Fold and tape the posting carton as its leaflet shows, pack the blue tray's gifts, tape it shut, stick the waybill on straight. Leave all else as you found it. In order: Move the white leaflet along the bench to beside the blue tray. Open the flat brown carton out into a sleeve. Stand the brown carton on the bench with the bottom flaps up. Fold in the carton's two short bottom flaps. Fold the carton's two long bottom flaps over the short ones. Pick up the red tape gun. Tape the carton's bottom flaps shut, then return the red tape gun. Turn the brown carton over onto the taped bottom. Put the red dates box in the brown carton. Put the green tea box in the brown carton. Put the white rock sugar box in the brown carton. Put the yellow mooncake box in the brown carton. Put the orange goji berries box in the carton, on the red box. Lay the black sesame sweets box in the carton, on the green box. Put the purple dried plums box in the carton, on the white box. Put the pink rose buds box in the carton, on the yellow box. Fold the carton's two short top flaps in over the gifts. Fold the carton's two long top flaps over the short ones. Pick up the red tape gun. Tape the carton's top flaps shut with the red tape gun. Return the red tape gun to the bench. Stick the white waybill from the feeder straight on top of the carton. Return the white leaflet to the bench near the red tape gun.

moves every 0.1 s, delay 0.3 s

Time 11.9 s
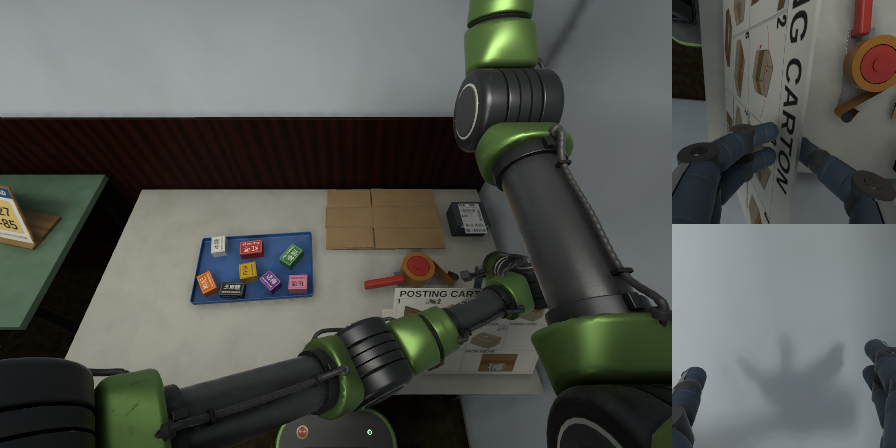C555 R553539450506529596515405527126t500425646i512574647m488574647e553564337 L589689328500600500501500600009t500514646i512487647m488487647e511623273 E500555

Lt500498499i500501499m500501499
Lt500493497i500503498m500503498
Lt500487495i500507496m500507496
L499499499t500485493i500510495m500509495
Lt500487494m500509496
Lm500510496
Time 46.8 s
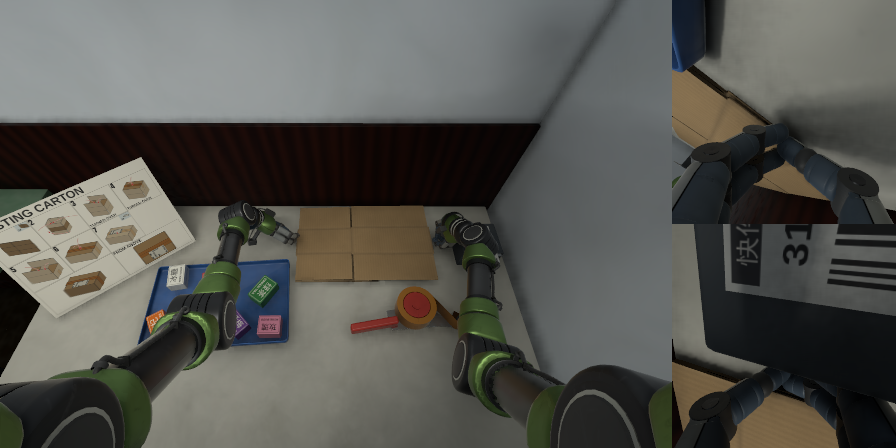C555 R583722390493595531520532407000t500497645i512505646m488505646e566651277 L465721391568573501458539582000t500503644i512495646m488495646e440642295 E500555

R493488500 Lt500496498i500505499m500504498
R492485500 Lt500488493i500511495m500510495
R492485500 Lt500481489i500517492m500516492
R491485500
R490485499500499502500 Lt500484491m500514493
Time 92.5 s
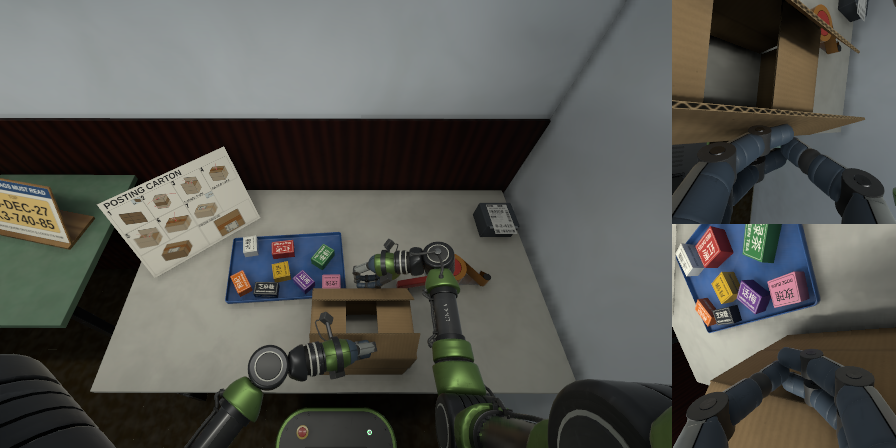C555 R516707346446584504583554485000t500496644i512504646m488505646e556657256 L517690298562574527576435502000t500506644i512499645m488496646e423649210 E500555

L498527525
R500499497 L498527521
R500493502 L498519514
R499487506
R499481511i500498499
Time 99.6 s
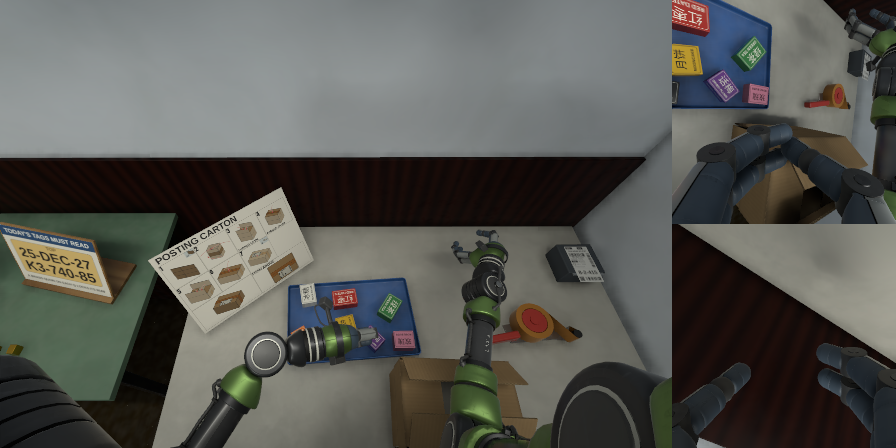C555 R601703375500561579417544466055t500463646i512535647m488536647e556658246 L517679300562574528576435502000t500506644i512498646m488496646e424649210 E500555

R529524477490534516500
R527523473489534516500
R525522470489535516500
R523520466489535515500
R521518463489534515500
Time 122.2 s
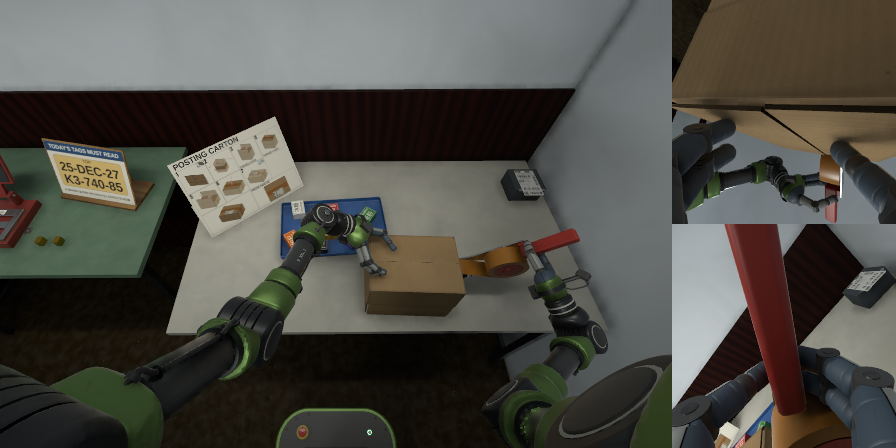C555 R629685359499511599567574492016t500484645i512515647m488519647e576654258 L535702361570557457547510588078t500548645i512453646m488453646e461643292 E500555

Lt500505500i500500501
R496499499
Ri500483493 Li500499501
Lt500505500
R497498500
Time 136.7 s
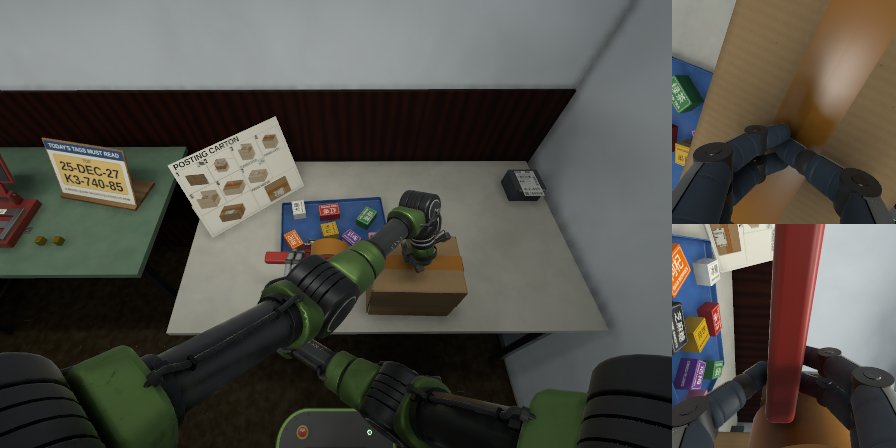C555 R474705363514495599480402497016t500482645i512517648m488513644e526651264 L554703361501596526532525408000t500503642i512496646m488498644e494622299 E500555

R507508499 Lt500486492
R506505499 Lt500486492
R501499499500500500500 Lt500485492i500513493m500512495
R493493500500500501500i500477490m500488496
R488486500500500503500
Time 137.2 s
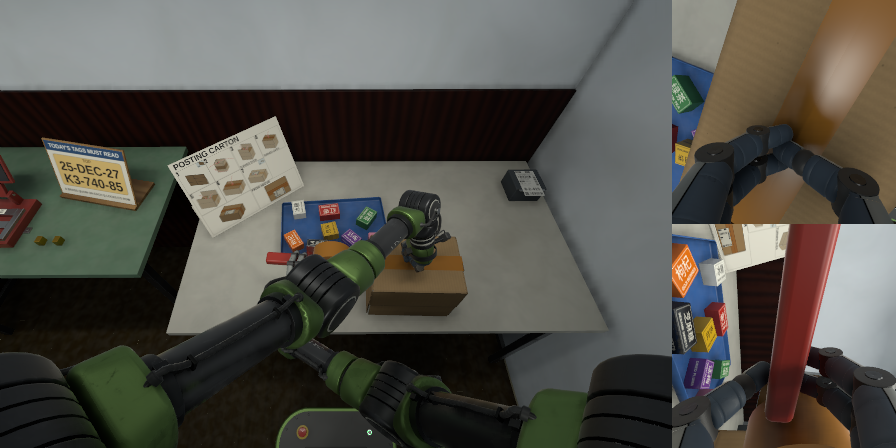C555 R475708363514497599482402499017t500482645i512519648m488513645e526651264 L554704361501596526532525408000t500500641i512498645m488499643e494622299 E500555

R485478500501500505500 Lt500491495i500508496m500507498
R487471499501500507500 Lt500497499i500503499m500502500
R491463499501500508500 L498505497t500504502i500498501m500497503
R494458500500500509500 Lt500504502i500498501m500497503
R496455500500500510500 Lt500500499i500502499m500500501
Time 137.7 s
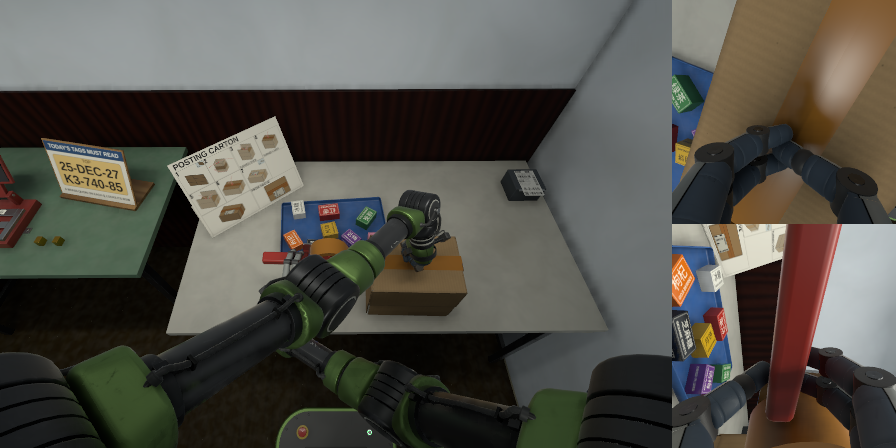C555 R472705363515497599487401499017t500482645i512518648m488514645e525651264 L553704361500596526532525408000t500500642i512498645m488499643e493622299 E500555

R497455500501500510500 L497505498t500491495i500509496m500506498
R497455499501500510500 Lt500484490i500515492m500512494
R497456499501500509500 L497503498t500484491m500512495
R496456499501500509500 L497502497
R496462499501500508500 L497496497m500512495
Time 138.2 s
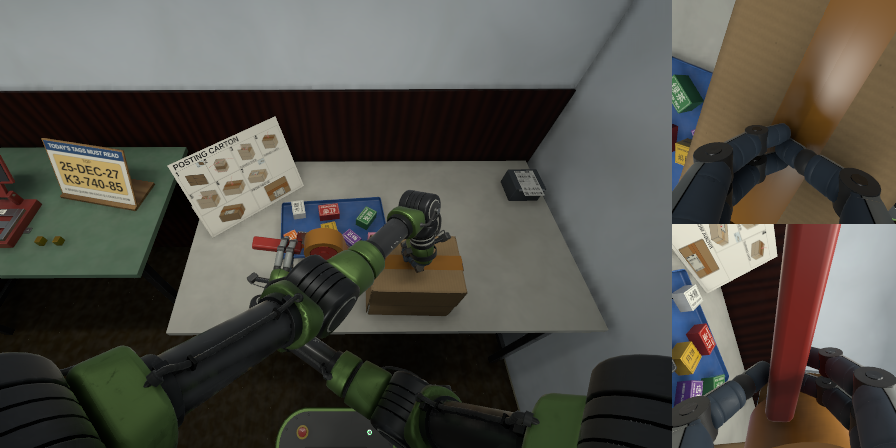C555 R469685363515499599505400499017t500482645i512518648m488514645e532654259 L554703361500596526532525408000t500501642i512498645m488498644e493622299 E500555

R497471499501500506500 L497489497
R498481499501500503500 L498478498
L500468498
L500470498t500491496i500508496m500508497
L500481498t500497499i500503498m500502499
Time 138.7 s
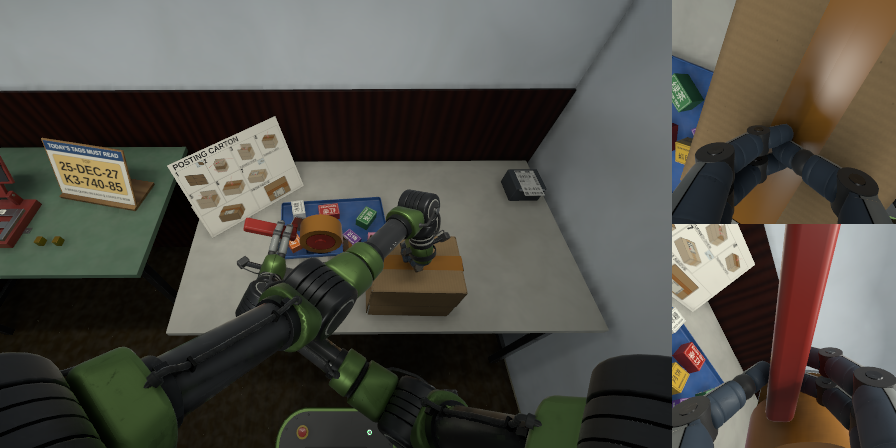C555 R467669363515501599519402498017t500482645i512518648m488514645e533654258 L553701360500597526532524408000t500500641i512498645m488499644e491625297 E500555

Lt500503502i500498501m500497501
Lt500504501i500498501m500497501
Ri500477490m500489496 Li500498501m500498501
Lt500503501i500499500
L501495501500501500500m500498501
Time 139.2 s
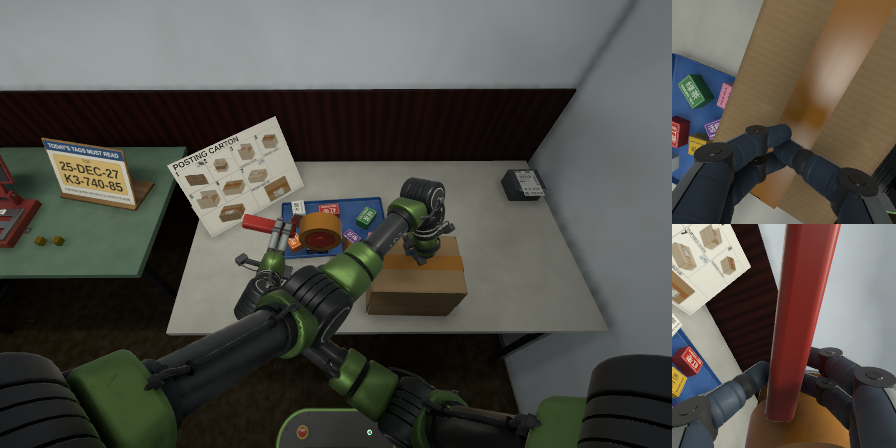C555 R467668363515500599520402498017t500482645i512518648m488514645e533654258 L553693360501597526532524408000t500501643i512497645m488497645e491626296 E500555

L505488506499501500500t500503501
L512478509500501499500
L521469509502499496500
L523464506505499494500i500498500
L520465503507499494500t500503501m500497501
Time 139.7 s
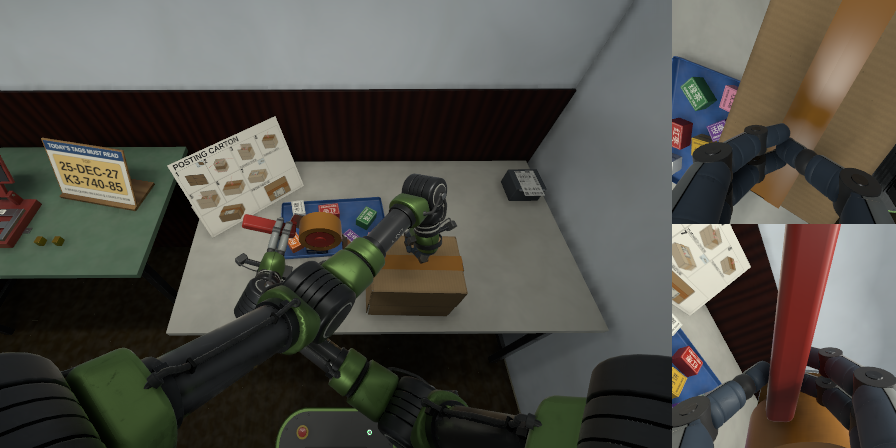C555 R467668363515500599520402497017t500482645i512518647m488514645e533654258 L554690362501597525531524408000t500503643i512496646m488497645e492625298 E500555

L512474501506499496500
R499498498 L506485500504500498500
Li500499501
L500498499501500500500
hold
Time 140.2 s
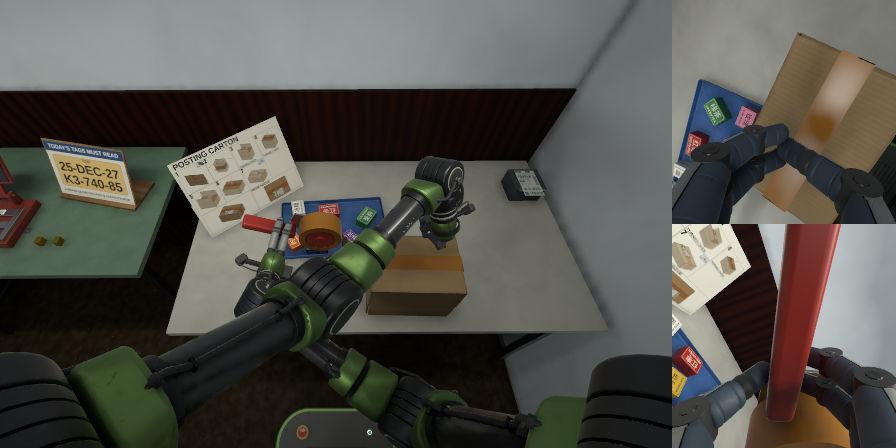C555 R467668363515500599520402497017t500482645i512518647m488514645e533654258 L562677365507594532534528410000t500504643i512495646m488495646e494622298 E500555

Lt500493496i500507497m500506497
Ri500476489m500490497 Lt500485492i500513494m500513494 B502500500
Lt500482490i500515492m500515492 B507501500
Lt500489495i500509495m500509496 B515502500
Lt500497499i500504498m500503499 B522503501
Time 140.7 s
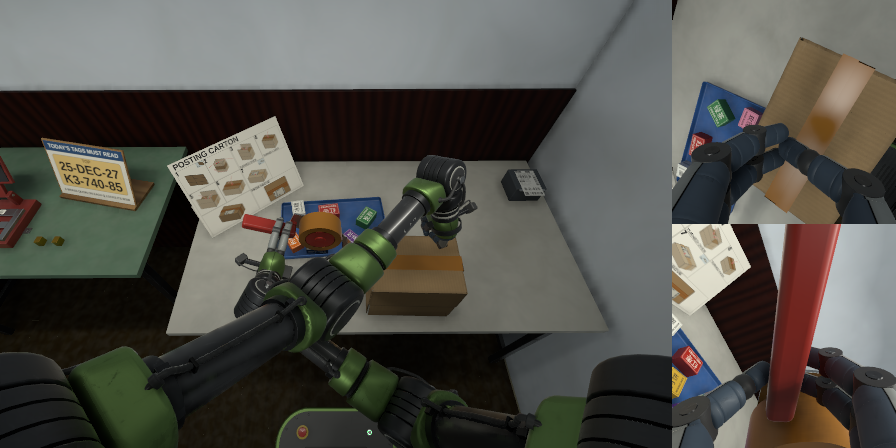C555 R467667363515500599520402497017t500482645i512518647m488514645e533654258 L563676365507594533534529411000t500502642i512497645m488496645e495622298 E500555

Lt500504502i500498501m500498501 B529505501
Lt500504502i500498501m500498501 B536506501
B542506501
B546506501
B550507501
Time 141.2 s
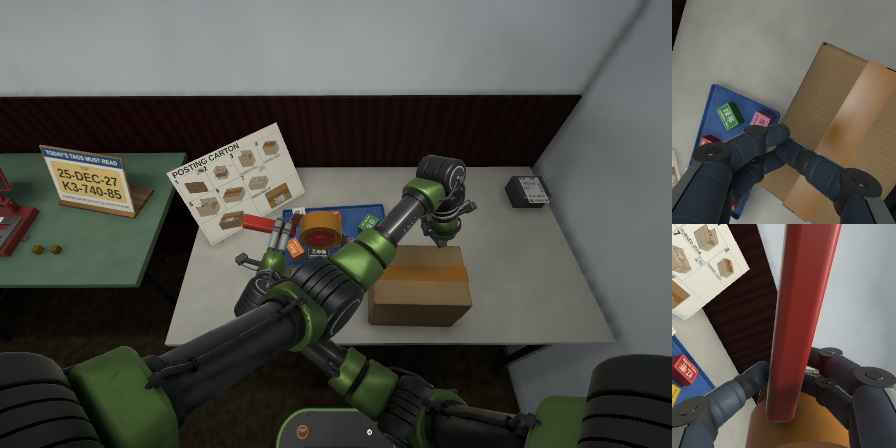C555 R467667364515500599520402497017t500482645i512518647m488514646e533654259 L563676366507594534534529411000t500503643i512495646m488495646e494622299 E500555

B553508501
B555508502
Lt500500501i500501500 B556508502
Lm500501500 B556509502
B555509501
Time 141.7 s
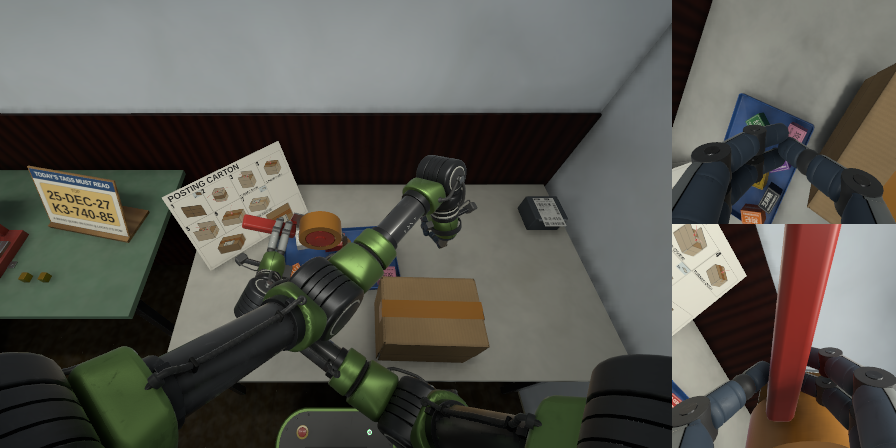C555 R467667363515500599520402497017t500482645i512518647m488514646e533654259 L563676365507594533534529411000t500504643i512495646m488495646e494622298 E500555

B552508501
B549507501
B544506501
B539505501
B534505501
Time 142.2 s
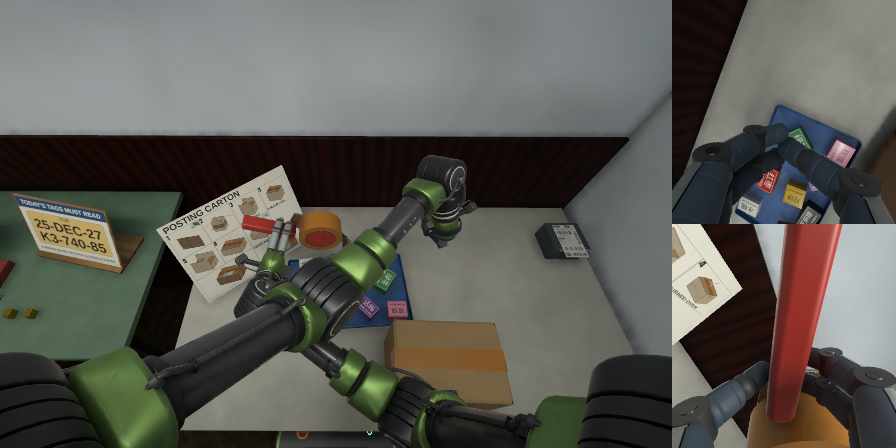C555 R467668362515501599519402498017t500482645i512518647m488514646e533654257 L563676364507594533534529411000t500504644i512495647m488495646e495622297 E500555

Li500502499m500502499 B527504501
Lt500499500 B520503501
B512502500
B505501500
hold
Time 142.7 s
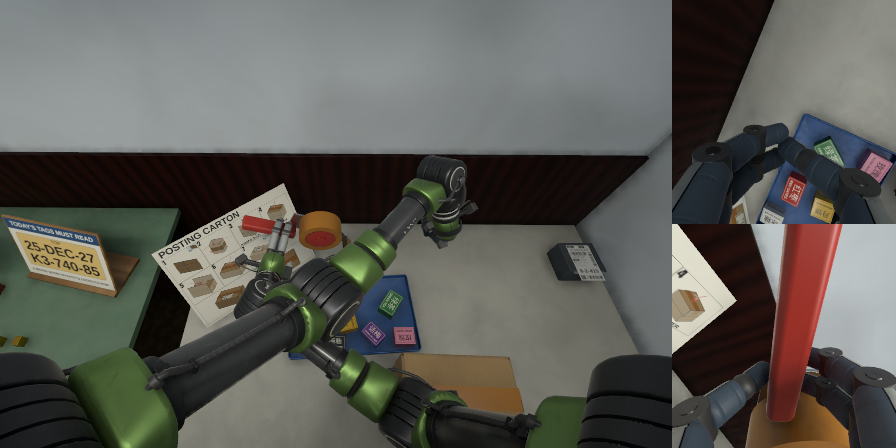C555 R467668362515501599520402498017t500482645i512518647m488514646e533654255 L563676364507594533534529411000t500504644i512495646m488495646e495622295 E500555

hold
hold
hold
Ri500475488m500491497
hold
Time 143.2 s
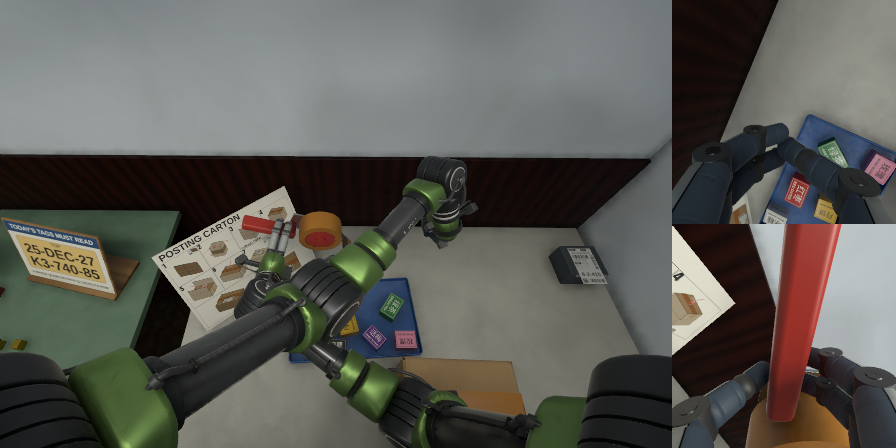C555 R467667363515500599520402497017t500482645i512518647m488514646e533654258 L563676365507594534534529411000t500503644i512495646m488495646e494623298 E500555

hold
hold
hold
hold
hold
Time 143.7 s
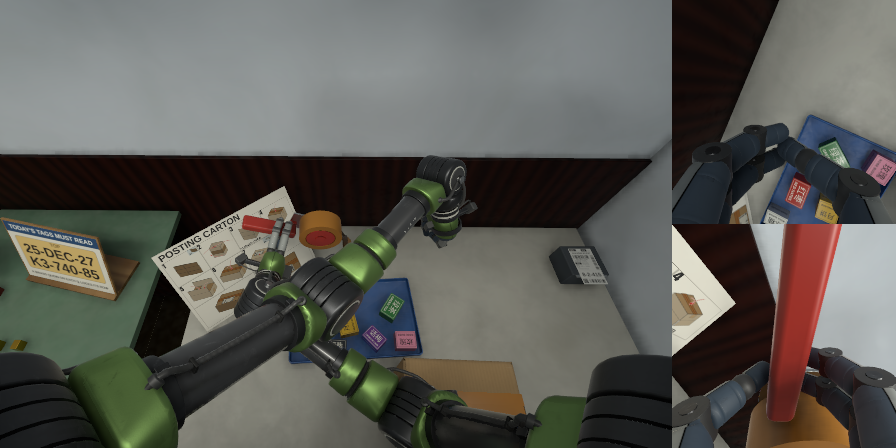C555 R467667363515500599520402498017t500482645i512518647m488514646e533654258 L563676365507594533534529411000t500503644i512495646m488495646e495622297 E500555

R513506504500502492500 L500497505503497498500t500501500
R529513508500505485500 L501493511505495495500t500508502i500494501m500494501
R548521512499508477500 L502490516508491492500t500518502i500483501m500483501
R560525512498509471500 L504487519510488490500t500527502i500477501m500477501
R567526510496510468500 L505486519510486488500t500523500i500475500m500476500
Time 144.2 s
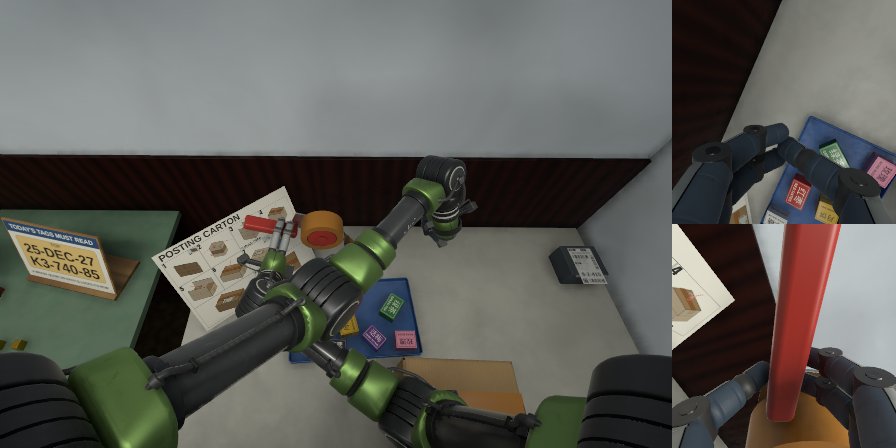C555 R471670364517499599512401497017t500482645i512518647m488514646e534654258 L563675367508593536537531412000t500505644i512494646m488494646e494623297 E500555

R570526506494510466500 L506485519510485486500t500518499m500483499
R572524502493510466500 L505486516509484484500t500509499i500490499
R572523499491510465500 L505485514509483483500
R573521495489510465500 L503485512508483481500m500498500
R573518492488510465500 L502485510508482480500
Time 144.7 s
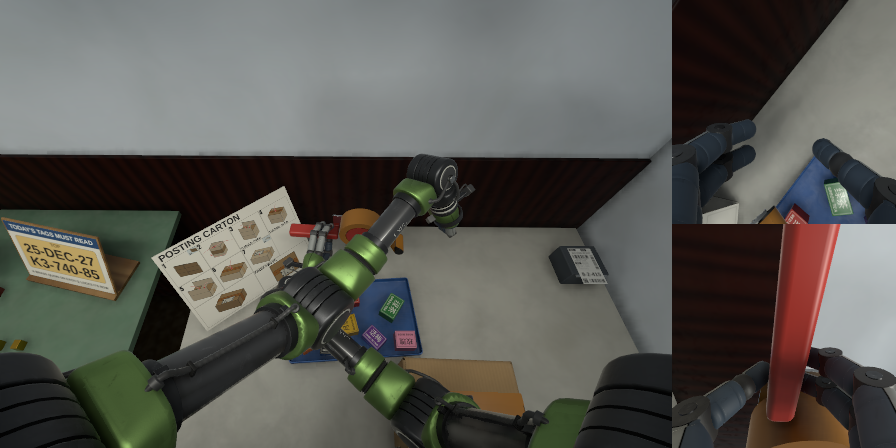C555 R501681369529494595466406505017t500482645i512518647m488514646e540656257 L566669376516584551561533428052t500536645i512466647m488467647e490628295 E500555

R573516488486510465500 L499487507507481478500
R571514485484510465500 L498488504506481477500
R569512482482510466500 L494490501504481476500
R566510480480511467500 L491492499503481475500
R563507479479511468500 L487496496503481475500
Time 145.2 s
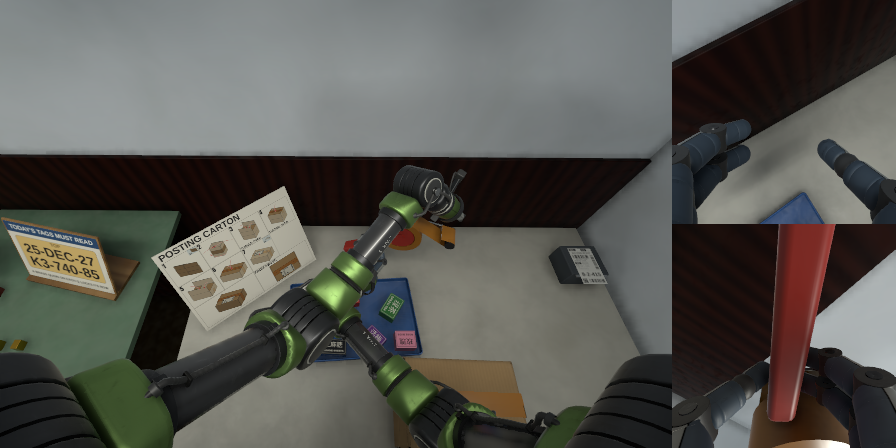C555 R534690366539494592426439528017t500482645i512517647m488514646e548657253 L567663381523572565586516452055t500537645i512465647m488465647e483637288 E500555

R561505478477511469500 L484498493502481475500
R558503478475511471500 L480502490502481475500
R555501478474511472500 L477504486501482474500
R552499478473511474500 L474509483501483475500
R550498478472512476500t500521491m500488496 L472511480501484476500
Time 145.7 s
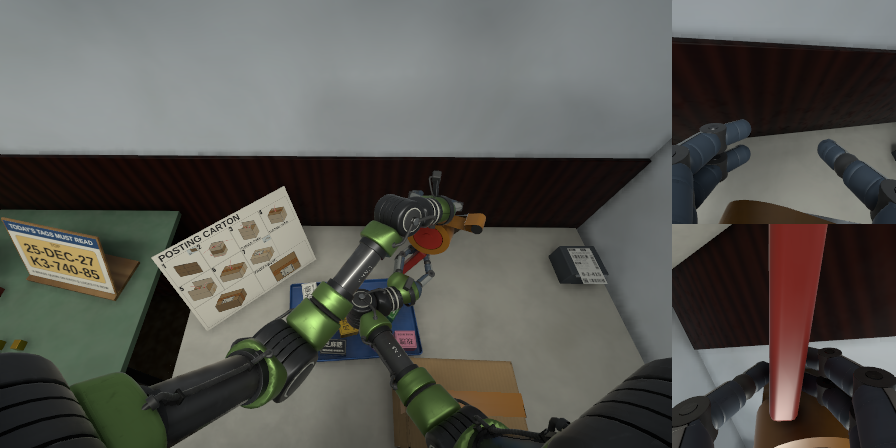C555 R563694357552503585415493552016t500483645i512517647m488515646e553658246 L561661380527560575596481480055t500537645i512465647m488465647e473647277 E500555

R547496478471513478500 L470515476500485477500
R545495479471513479500i500479490m500485494 L469517473500486477500
R543494480470513481500i500480491m500483493 L468520469501487478500
R541493480469514483500 L468523466501488479500
R539491480468515485500i500482493m500481493 L470525463501490481500
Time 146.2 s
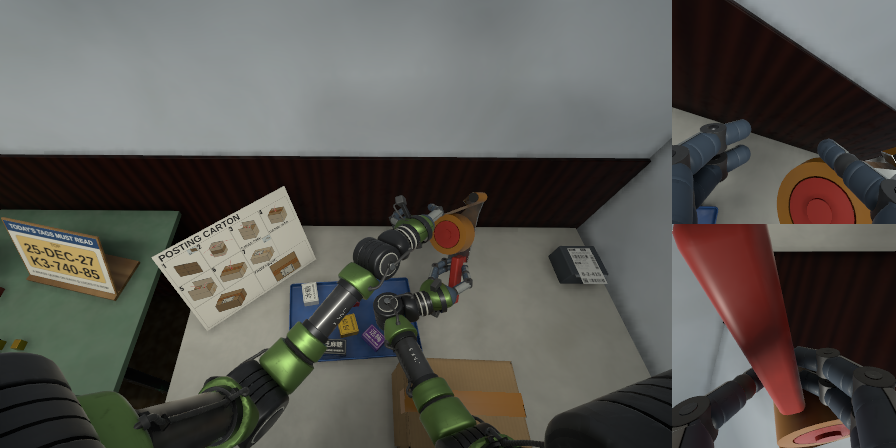C555 R584694348567515572430543557016t500483645i512514645m488518648e555658243 L551666373529551581586450501055t500537645i512465647m488465647e463654265 E500555

R537490480468515487500 L471526461500491482500
R536490481468515489500 L474527458501493483500
R534490481467516491500 L475529455501495484500
R532489481467516493500 L477530452501497485500
R530489481467516494500 L479531450500499486500
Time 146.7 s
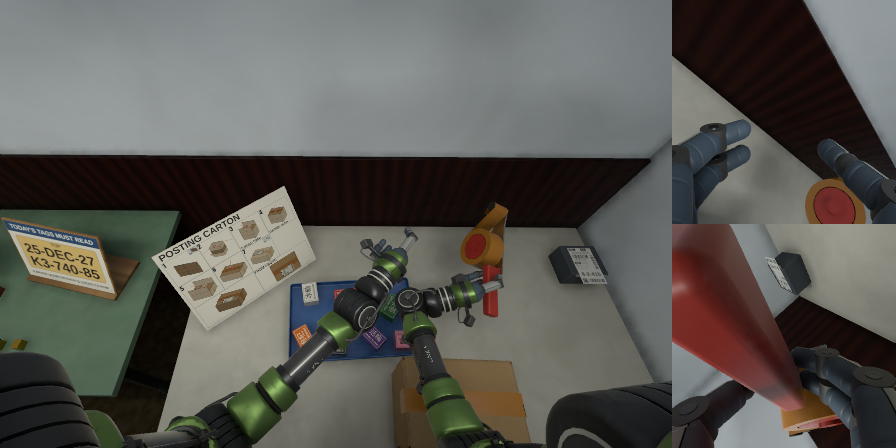C555 R605692339587528541457585532017t500483645i512514644m488519648e555658242 L536678356529541587564424514055t500537645i512465647m488465647e446658246 E500555

R529489481466516497500i500483494m500480492 L482531449500500486500
R527490481466516499500 L485532447500502487500
R525490482466515502500 L487532445499504487500
R523492483466515504500 L489532444499506487500
R521494484465514506500 L491532443498508487500
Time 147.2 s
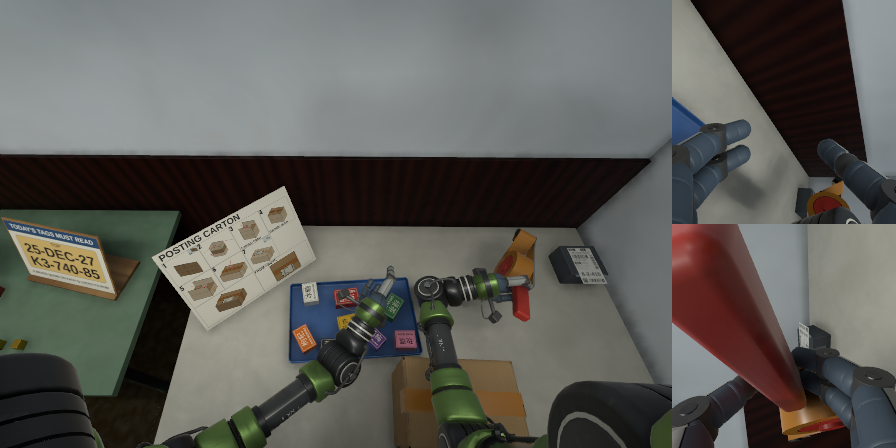C555 R619688330594533501467594491017t500483645i512514645m488519648e555658246 L528692334536533587545412515055t500537645i512465647m488465647e434657236 E500555

R519496485465513508500 L493532442498510488500
R516498487466511511500 L495532442497511488500
R514500488467510514500 L496531442496513488500
R512503490467508517500 L498530442495514487500
R510506492470507518500 L499527445495515488500
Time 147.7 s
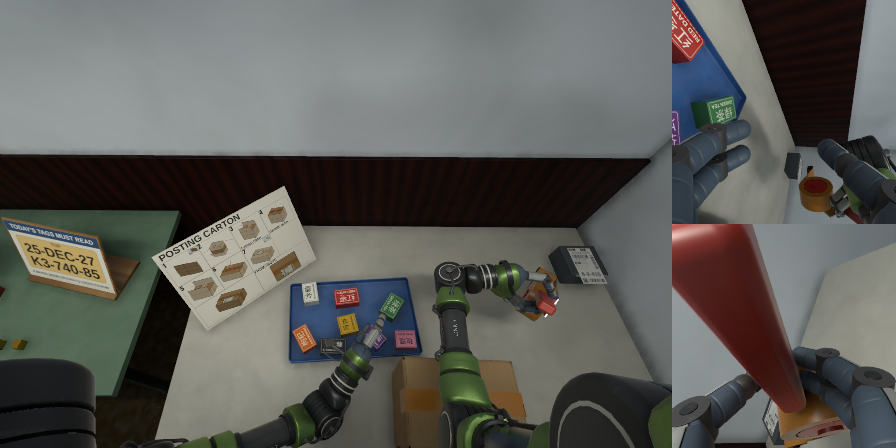C555 R628686323588533466454577455017t500483645i512514645m488518648e556658252 L525705311551528582530406513055t500537645i512465647m488465647e426656236 E500555

R506504495479504513500 L500518462496511492500
L500508481
R500499498
hold
Rm500480491
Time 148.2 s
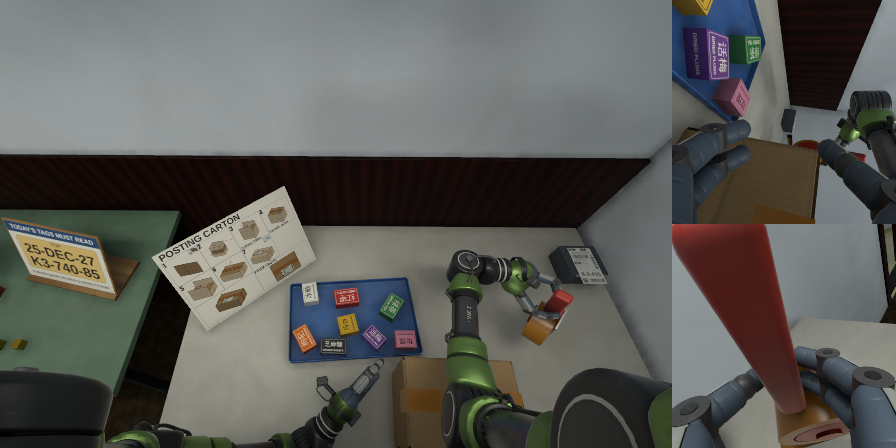C555 R633688319575531442434539436016t500483645i512515646m488518648e558657258 L524716288569523569517403515055t500537645i512465647m488465647e425656242 E500555

hold
hold
R499499499500500501500 L500500499
R498499499 L501500499
hold
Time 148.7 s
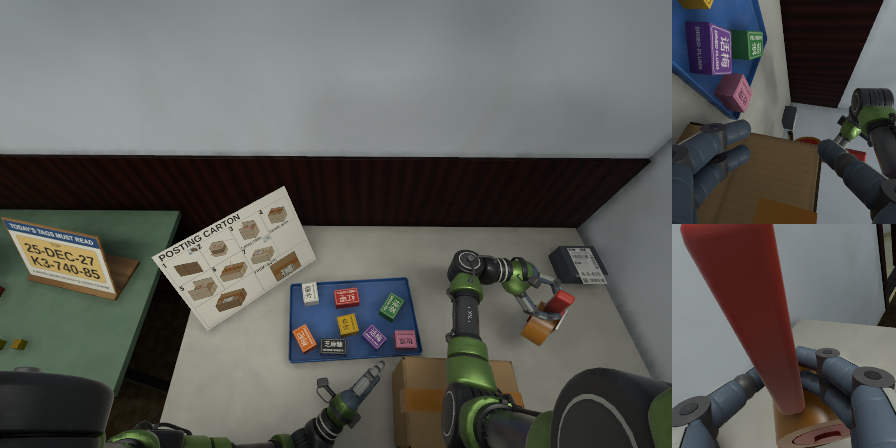C555 R633688319575531442434538435016t500483645i512515646m488518647e559657258 L524716288570523568517403516055t500537645i512465647m488465647e425656242 E500555

L500500499
hold
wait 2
R501504498490501508500 L500507479498506496500
R503511497481501516500 L501515461496512492500
R503516497479501519500 L501517454495514490500
